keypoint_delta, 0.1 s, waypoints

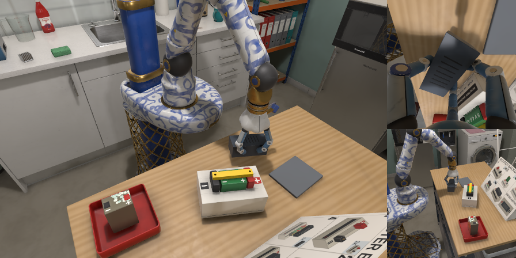R 186 551 546, 1 100 -2, 10 -2 -99, 58, tips 0 -46 147, 25 20 145, -26 20 145. Camera 623, 0 66 75, 100 0 0

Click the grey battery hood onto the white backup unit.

R500468500502500486499501516t500523495i489488495m511488495
